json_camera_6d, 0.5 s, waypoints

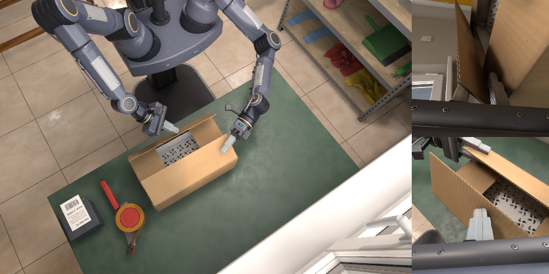R -114 -25 1149, 67 38 64, -19 92 -35, 0. L 69 50 1190, -60 80 -7, 12 17 98, 27. Base. Camera 2074, 3 -35 -94
{"right": {"position": [-0.114, -0.025, 1.149], "rotation": [0.720, -0.105, -0.686, -0.195, 0.918, -0.345], "gripper": 0.000}, "left": {"position": [0.069, 0.050, 1.190], "rotation": [-0.792, -0.577, 0.200, 0.122, 0.171, 0.978], "gripper": 0.027}, "base": [0.000, 0.000, 0.000]}

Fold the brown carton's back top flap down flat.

{"right": {"position": [-0.089, 0.036, 1.180], "rotation": [0.722, -0.102, -0.685, -0.204, 0.914, -0.350], "gripper": 0.000}, "left": {"position": [0.069, 0.051, 1.194], "rotation": [-0.789, -0.581, 0.197, 0.125, 0.162, 0.979], "gripper": 0.027}, "base": [0.000, 0.000, 0.000]}
